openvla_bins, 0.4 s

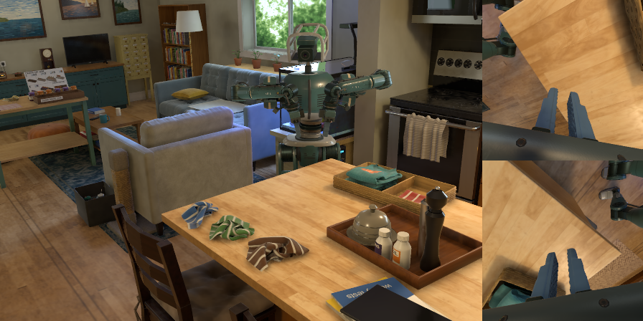R 273 -127 2281, 22 92 32, 3 -33 94, 15. L 401 -129 2275, -10 94 33, -5 33 -94, 15. Base. Camera 843, -5 -94 -33

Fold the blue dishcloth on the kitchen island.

128 128 128 128 128 128 34 128 128 128 128 128 128 35 134 95 142
